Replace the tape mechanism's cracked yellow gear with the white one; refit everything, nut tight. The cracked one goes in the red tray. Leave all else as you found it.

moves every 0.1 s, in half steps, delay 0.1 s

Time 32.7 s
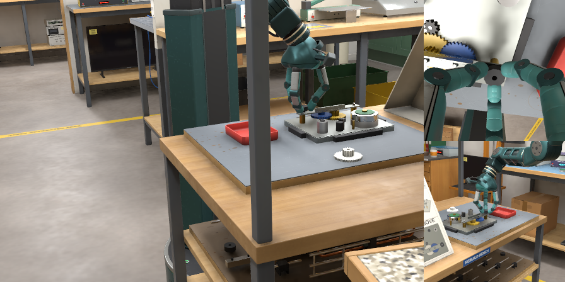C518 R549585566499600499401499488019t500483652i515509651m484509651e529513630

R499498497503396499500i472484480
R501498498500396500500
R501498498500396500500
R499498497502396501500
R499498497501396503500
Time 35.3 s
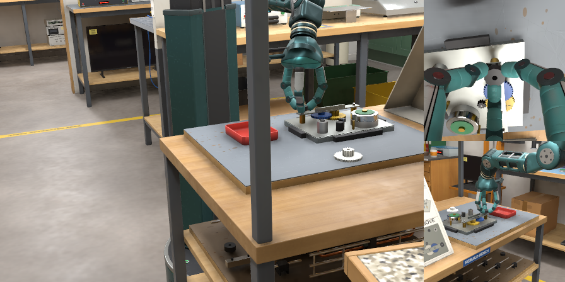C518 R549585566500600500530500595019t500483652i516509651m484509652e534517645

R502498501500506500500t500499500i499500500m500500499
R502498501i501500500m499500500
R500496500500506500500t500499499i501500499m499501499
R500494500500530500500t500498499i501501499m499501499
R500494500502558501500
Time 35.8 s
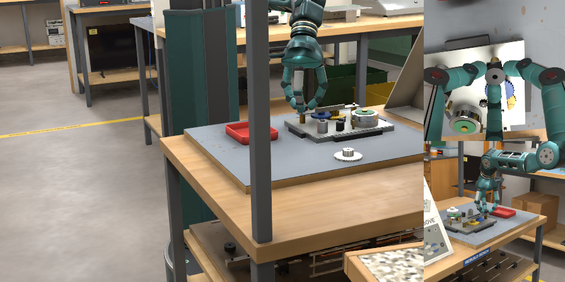C518 R549584565500600499534501594024t500480652i518511652m482510652e534517644

R502494501502584501500m499501500
R500496500500602500500t500498501i501500501m498501501
R500498500500610500500i501501501
R500500500502612501500t500498501m498501501
R501500498502614501500i501501501
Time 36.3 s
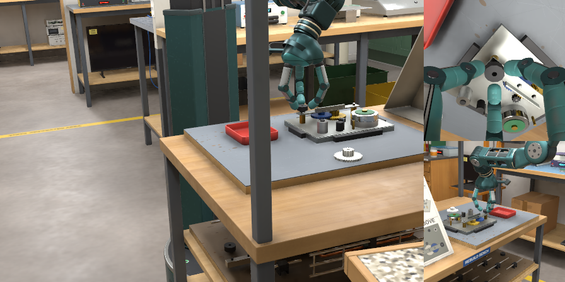C518 R549583566500600499591500541028t500478652i519511652m481511652e540513633

R500500500502614501500
R500498500502612501500t500499500
R500498500503612499500
R498498499501612498500
R497500501501612498500
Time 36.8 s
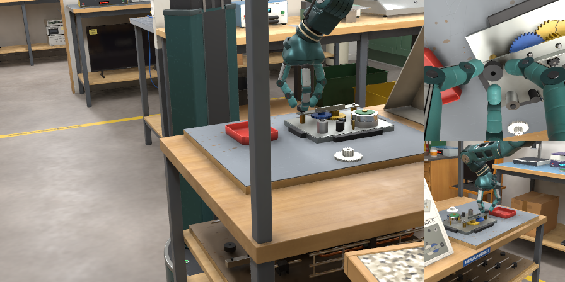C518 R550583565500600500580500440031t500476652i521512653m480512652e545500613

R499500502501612498500
R500498500501612498500
R498500499501614498500
R498500499501612498500
R500500500501612498500
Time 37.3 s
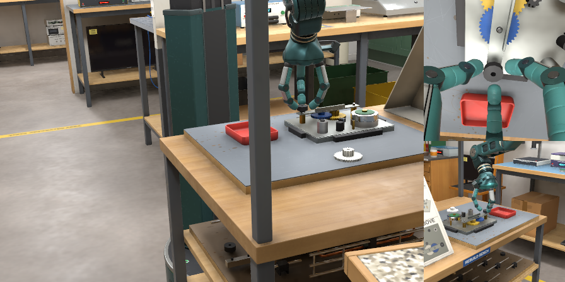C518 R549583565500600500485500401031t500476652i521512653m479512652e537497607

R499500502498612499500
R499502502498612499500
R499502502498612499500
R500500500498614499500
R500500500498614499500
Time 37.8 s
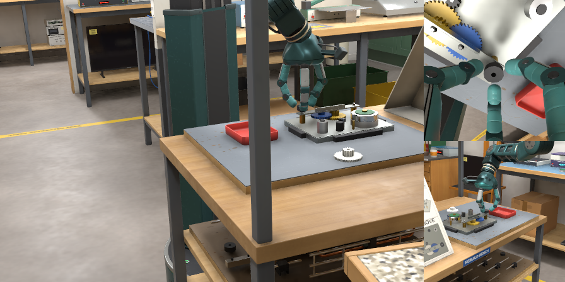C518 R549583565499600500406499465031t500476652i521512653m479512652e530509623

R499502502498612499500
R499502502498608499500
R500504500498594499500
R500508500497572501500
R500506500497540501500
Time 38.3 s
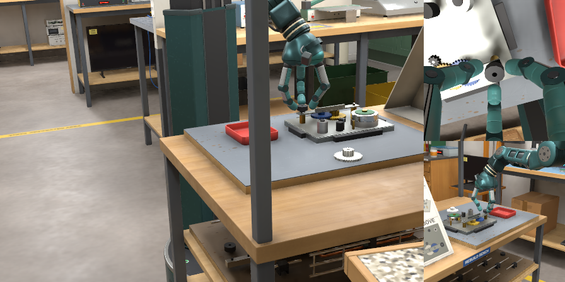C518 R549583566501600501421500561031t500476652i521512653m479512652e529517641

hold
hold
hold
R500502500t500505500i495497500m504498500
R500504500
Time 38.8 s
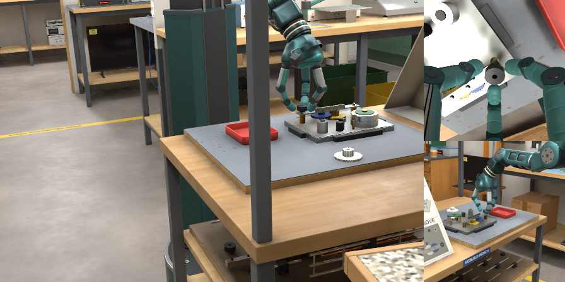C518 R549584565500600500432500574031t500476652i520512653m480512652e530517644

R500502500500496500500t500505500i495497500m504498500
R500500500500486500500t500505500i499499499m502499500
R500502500502452501500t500501500i497498499
R500502500502416501500t500510495i485491492m514492493
R500502500500400500500t500519489i474485483m525486484
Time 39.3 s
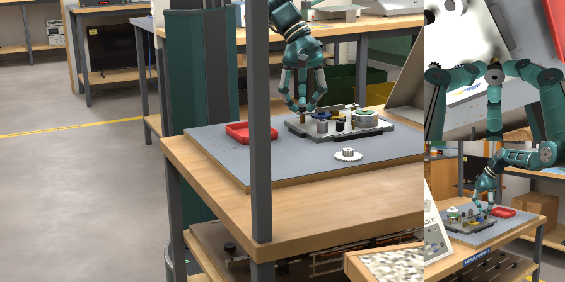C518 R549584566500600500416500554023t500481653i517510653m482510653e530517641

R500500500500398500500t500526484i467481475m532482476
R500500500500398500500t500524485i468482476m530483477
R500500500501398498500t500524486m530483478
R498498499502396501500
R499498497502398501500
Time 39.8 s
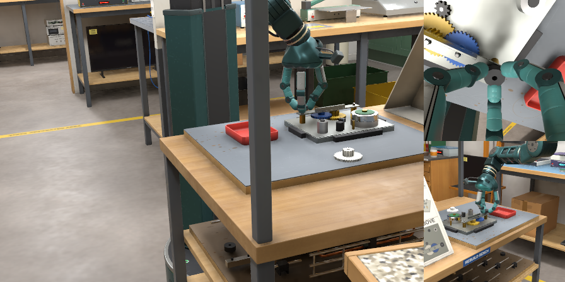C518 R549585566500600499408500461018t500483651i515509652m484509651e529510625

R499498497502400501500
R499498497500398500500
R501498498500396500500
R501498498499396502500
R501498498499398502500
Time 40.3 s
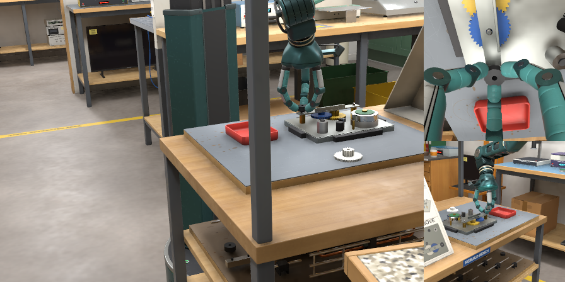C518 R549585566501600500481500402018t500483651i515509652m484509651e536497607

R501498498499398502500
R501498498499398502500
R501498498500396500500
R501498498500396500500
R501498498497398501500
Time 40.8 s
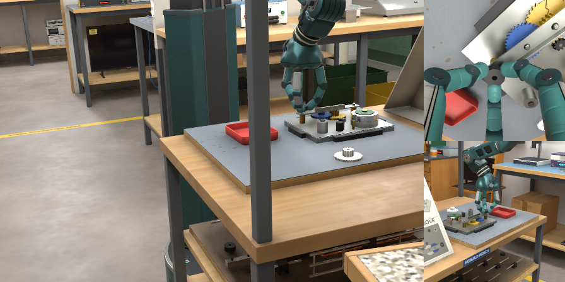C518 R549585566501600501570500429018t500483651i515509652m484509651e544496608

R501498498497398501500
R501498498498398499500
R503500499498398499500
R503502499497398501500
R503502499500398500500
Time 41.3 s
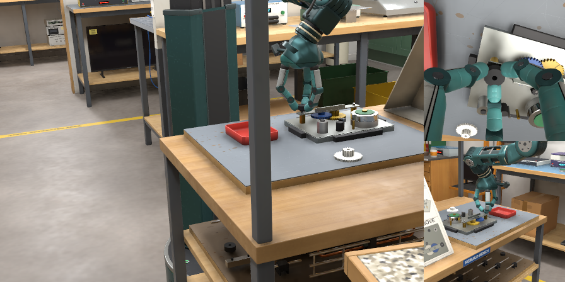C518 R549584566500600500598500518018t500483651i515509652m484509651e543509626

R502500501500398500500
R502500501498398499500
R500500500498404499500
R500500500498440499500
hold
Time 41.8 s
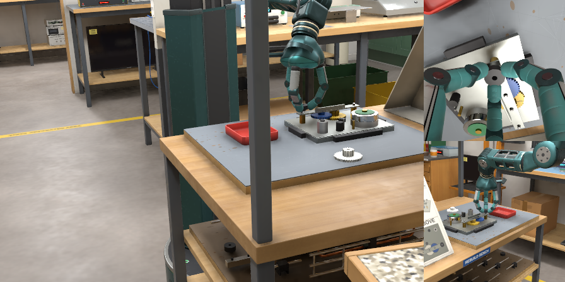C518 R549584566500600500546500589018t500483651i515509652m484509651e536516642

R500498500500498500500
R500494500
hold
hold
hold
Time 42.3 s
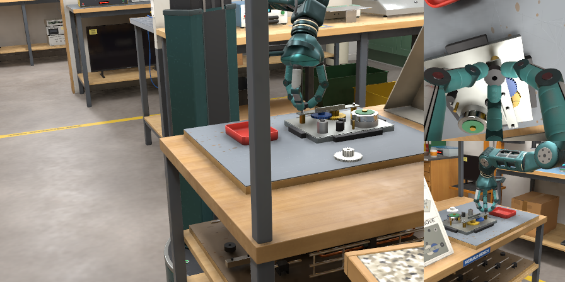C518 R549583565500600500543500590018t500483651i515509652m484509651e535517643

R497486503500508500500
R488474504500516500500
R461482514500522500500
R432502524500528500500
R414518531500532500500
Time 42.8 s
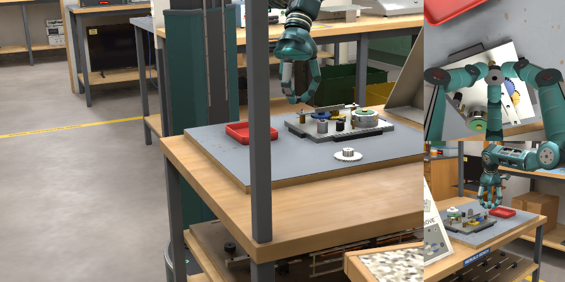C518 R543580568500600500554500584018t500483651i515509652m484509651e534517645

R407526532500534500500
R412534532500532500500
R422540527501530503500
R449544518501524503500
R478544509499516502500
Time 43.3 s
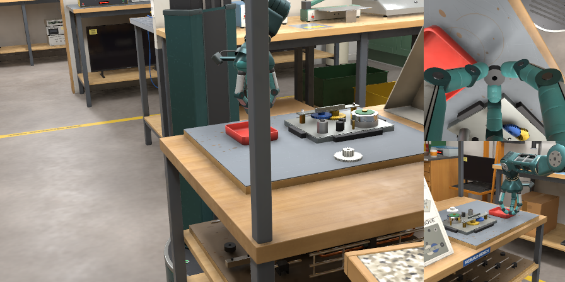C518 R521589576500600500577500564018t500483651i515509652m484509651e529519652

R495534502
R500520500500502500500
R500508500
hold
hold
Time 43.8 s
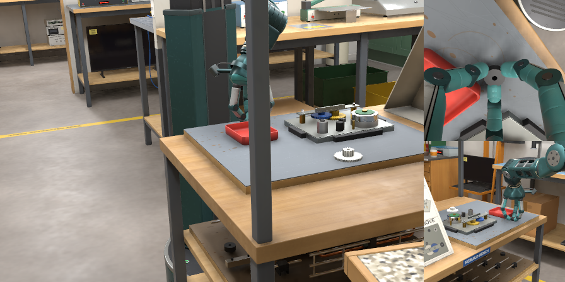C518 R519595576500600500580500560018t500483651i515509652m484509651e528519650

R500502500t500518490i475486484m524487485
R500504500t500506497i491495496m509495496
Rt500499500i501500500m499500500
R500498500t500499500
R500480500t500499500i501501500m499501500
R504462499500496500500t500498500i501501500m499501500
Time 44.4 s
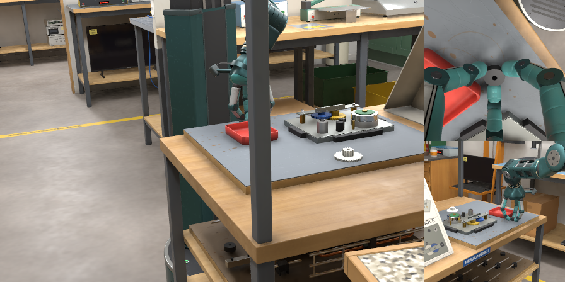C518 R519595576500600500580500560023t500481652i517510653m482510652e528519650

R525452496500486500500t500495500i505503500m496503500
R549452494500478500500t500492500i507504500m494504500
R565456490500474500500
R565462490500474500500i503502500
R541476492500484500500
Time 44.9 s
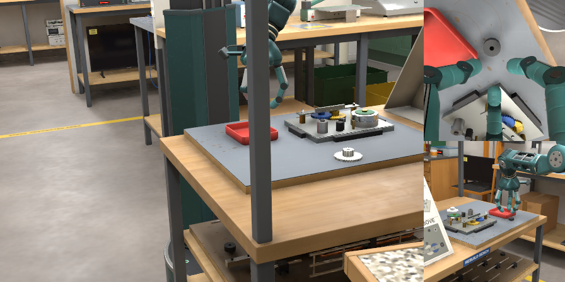C518 R528584575500600500571500571037t500473652i523514653m477513652e530519652

Rt500500501
hold
hold
Rt500499500
Rt500492502i507504502m493504502
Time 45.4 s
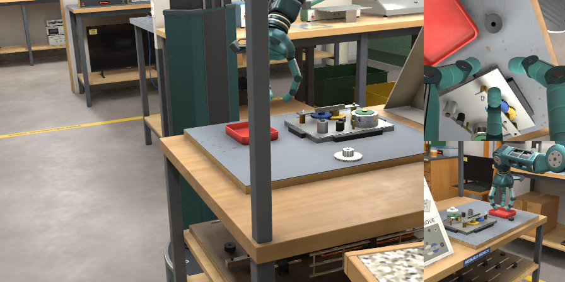C518 R533580574500600500565500576039t500472653i524514653m476514652e530519652

Rt500474505i523513505m477513505
Rt500460503i538522503m462522503
Rt500456497i540523497m460523498
Rt500470495i527516495m473516495
Rt500484496
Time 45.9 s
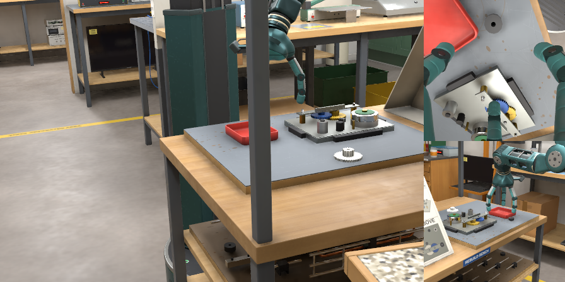C518 R533581574500600500565500576121t500431656i559534657m440534657e530519652

Ri505503498
hold
hold
R509500499t500510500i496498500m504498500
R516500497t500513500i491495500m509495500
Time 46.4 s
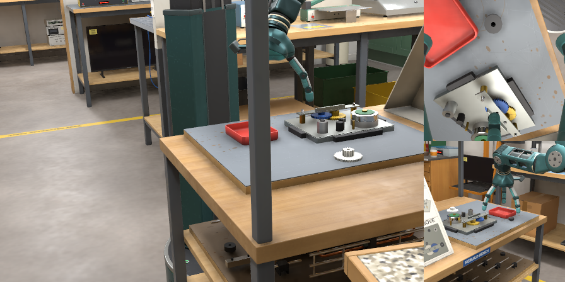C518 R533581574500600500565500576148t500415652i573542653m427542653e530519652

R521500495t500511500i490494500m510494500
R525500496t500507500i491495500m509495500
R527500495t500505500i491495500m509495500
R527500495t500504500i491495500m510494500
R529500496t500505500i491495500m509495500
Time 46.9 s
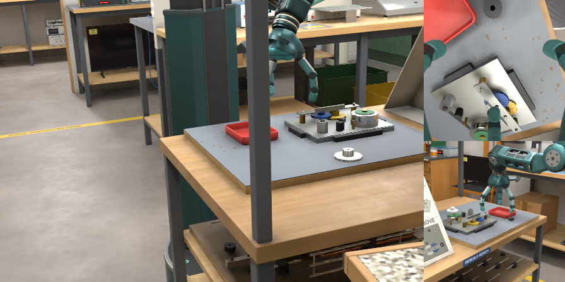C518 R539581573500600500565501576120t500431653i559534653m441534653e532519650

R532502494t500507500i491495500m510494500
R532502494t500508500i491495500m510494500
R532500494t500508500i490494500m510494500
R532500494t500508500i490494500m510494498
R532500494t500508500i490494495m510494492
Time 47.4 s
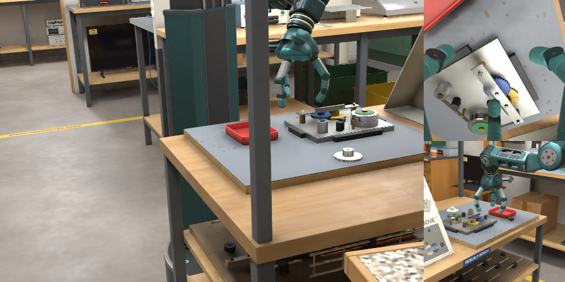C518 R548581572500600499565501576091t500442653i545526653m456525653e535518646

R532500494t500508500i490494490m510494488
R531500496t500509499i490494485m510494486
R532500494t500512492i490494488m510494491
R532500494t500512489i491495494m509495496
R532502494t500512486i491495498m509495499
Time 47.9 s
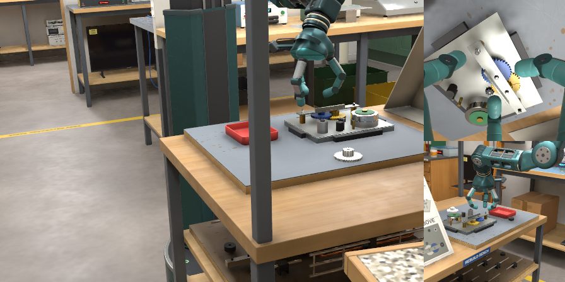C518 R556581570500600499565501576055t500456651i528516638m473516638e539516642

R529500496t500511491i495497500m505497500
R527500497t500509495i495497500m505497500
R523500496t500506499i496498500
R521500495t500505500
R518500496t500504500
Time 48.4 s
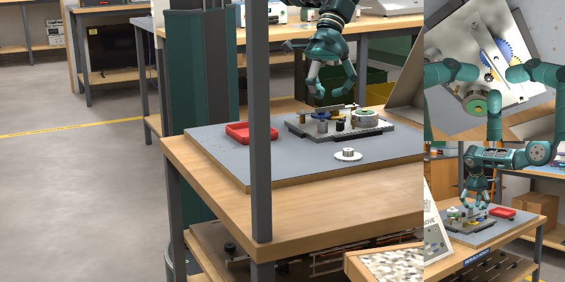C518 R564581569500600500565501576029t500473637i519511637m482510637e543515639

R511500498
Rt500504498i495497497m505497497
Rt500502500i499500500m500500499
Rt500503499i497498498m503498498
R500504500t500501500i502501501m497502501
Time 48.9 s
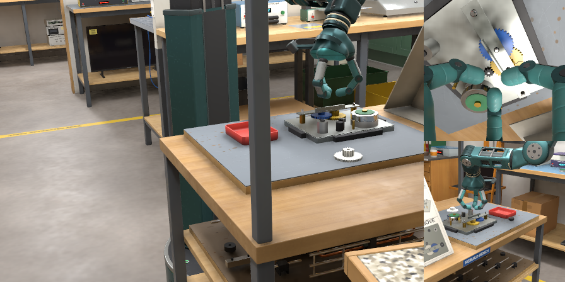C518 R567581568500600500565500576020t500479636i515509635m486508635e544514637

R500520500t500501500m498501501
R500538500
R500540500
R500530500
R500514500500498500500
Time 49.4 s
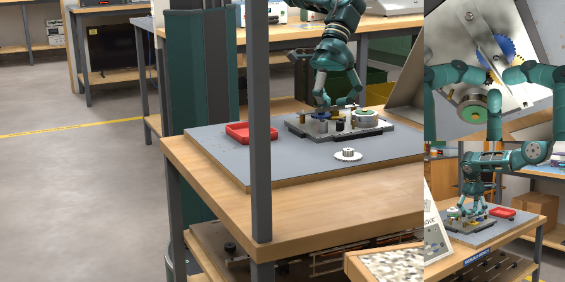C518 R567588568500600500565500576022t500480636i516510636m483510636e545513636

R500504500
hold
hold
R499502502t500505500i496498500m504498500
R501504503
R501504503t500505500i496498500m504498500
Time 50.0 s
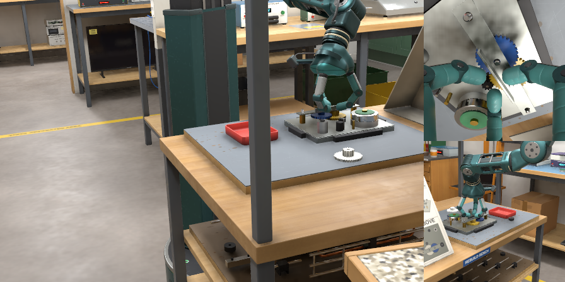C518 R567590568500600500565500576020t500481636i516509636m484509636e545513636

Rt500504500i496498500m504498500
Rt500504500m504498500
Rt500504500i497498501m504498500
Rt500504500i501501501m504498500
Rt500499500m504498500
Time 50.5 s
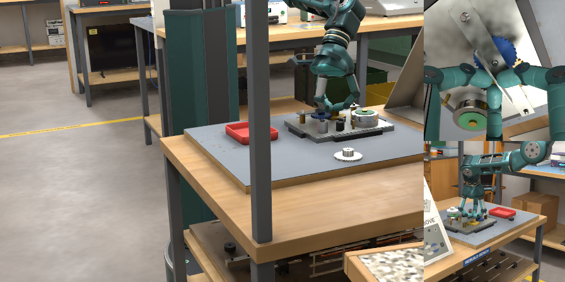C518 R567590569500600500565500576007t500489636i511506636m490506636e545513636

Rm504497500
R500502500t500500499m502499500
Rt500506497i494497497m506497495
Rt500511494i488493491m511494489
Rt500510493i486492489m513492487
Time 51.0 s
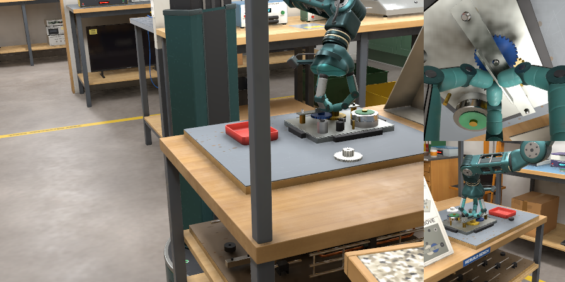C518 R567590568500600500565500576004t500490635i511506636m493504637e545513636

hold
hold
R500488500t500508494
R499476504i486492489m513492487
R493472519t500509493m514492487
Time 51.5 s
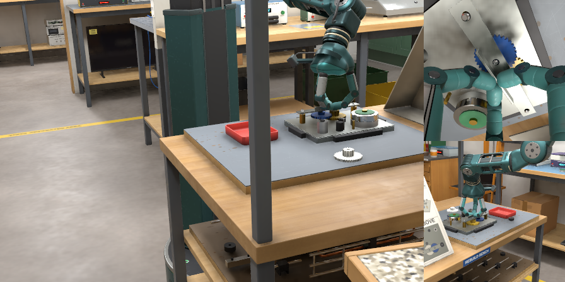C518 R567589569500600500565500576001t500493635i511506635m494504636e545513636

R488480540i485491488
R479502565m515492486
R474520582
R472532588
R473536580
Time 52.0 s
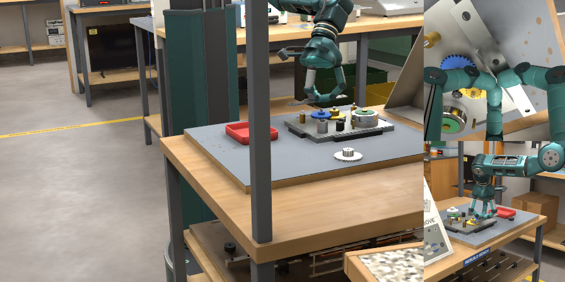C518 R562589584500600500565501576001t500493635i511506635m494504636e538518649

R482542551
R492542523
R497532508
R501520503
R502510501
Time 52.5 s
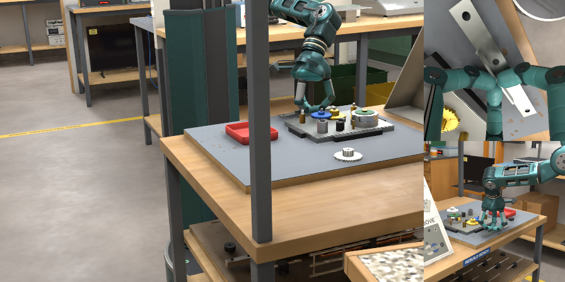C518 R559599594500600500565500576001t500493635i511506635m494504636e533520658

R500502500
hold
hold
hold
hold
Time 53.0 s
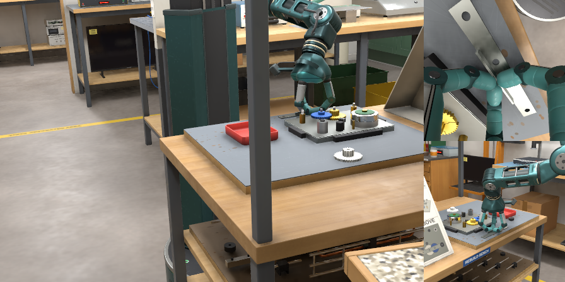C518 R559599594500600500565500576001t500493635i511506635m494504636e533520658

hold
R501498498
hold
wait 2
R500502500t500507494i486492490m512493488
R500504500t500499498i494497495m503498494
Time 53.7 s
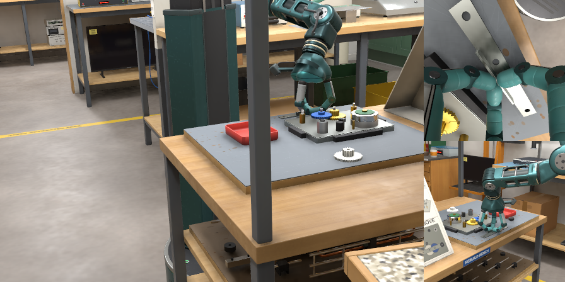C518 R559599594500600500565500576001t500493635i511506635m494504636e533520657

Rt500489501i504502500m492505499
R500496500t500486503i508505502m488507501
R500478500t500488503i509505503m487508502
R501462496500502500500m492504502
R503456475500506500500i502501500m497502500
